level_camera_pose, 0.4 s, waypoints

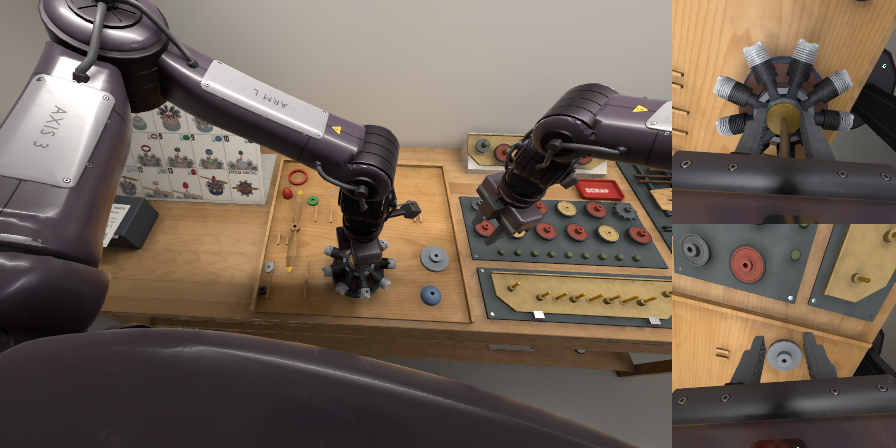R 313 527 315, 0 100 0, 29 1 -96, 40. L 49 555 264, 3 100 0, 17 0 -99, 36. Base. Head 13 58. Camera 649, 0 85 53, 100 0 0
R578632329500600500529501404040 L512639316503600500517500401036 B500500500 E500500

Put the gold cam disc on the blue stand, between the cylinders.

L512639316503600500517500401047
